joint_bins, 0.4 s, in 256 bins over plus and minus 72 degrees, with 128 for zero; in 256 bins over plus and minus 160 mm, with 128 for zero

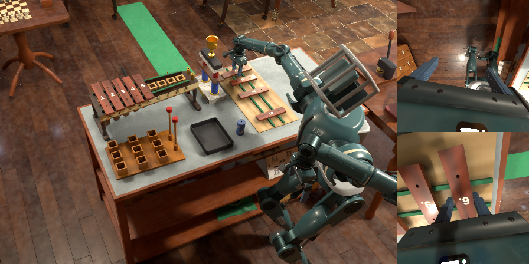R joints 115 93 -138 38 -72 75 -75, 204 -791 27, 1 0 -100, 32 -95 0, 46. L joints 3 125 31 117 -43 98 -140, 292 297 358, 0 0 -100, 0 -100 0, 110. Torso joints 344. Base. Camera 843 1149 1577, -15 -69 -71, -98 19 2

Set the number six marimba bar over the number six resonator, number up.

127 126 125 126 132 127 126 15 128 128 128 128 128 128 128 255 128 128 128 128
